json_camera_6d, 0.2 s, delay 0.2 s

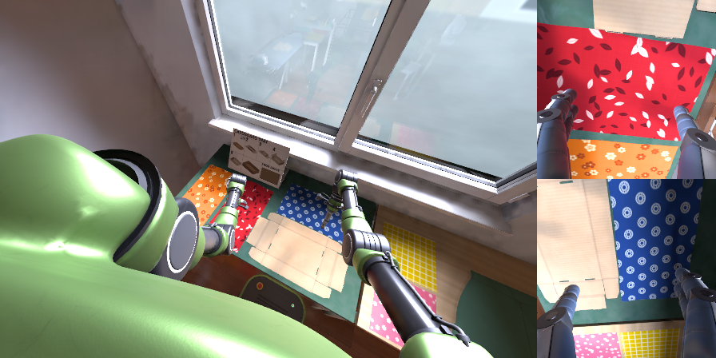R 306 180 929, 0 56 83, 45 -74 50, 126, tips 0 -75 146, 12 74 147, -12 74 147. L -184 192 1041, 0 56 83, -45 74 -50, 126, tips 0 75 145, 12 -74 147, -12 -74 147. Base. Camera 1069, 0 -56 -83
{"right": {"position": [0.306, 0.180, 0.929], "rotation": [-0.893, -0.371, 0.255, 0.450, -0.737, 0.504], "gripper": 0.126, "thumb": [0.000, -0.075, 0.146], "index": [0.012, 0.074, 0.147], "middle": [-0.012, 0.074, 0.147]}, "left": {"position": [-0.184, 0.192, 1.041], "rotation": [0.893, 0.371, -0.255, -0.450, 0.737, -0.504], "gripper": 0.126, "thumb": [0.000, 0.075, 0.145], "index": [0.012, -0.074, 0.147], "middle": [-0.012, -0.074, 0.147]}, "base": [0.000, 0.000, 0.000]}

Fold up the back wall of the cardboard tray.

{"right": {"position": [0.304, 0.188, 0.931], "rotation": [-0.893, -0.371, 0.254, 0.450, -0.738, 0.503], "gripper": 0.109, "thumb": [0.000, -0.063, 0.146], "index": [0.012, 0.062, 0.147], "middle": [-0.012, 0.062, 0.147]}, "left": {"position": [-0.158, 0.204, 1.033], "rotation": [0.952, 0.251, -0.175, -0.306, 0.786, -0.538], "gripper": 0.126, "thumb": [0.000, 0.075, 0.145], "index": [0.012, -0.074, 0.147], "middle": [-0.012, -0.074, 0.147]}, "base": [0.000, 0.000, 0.000]}
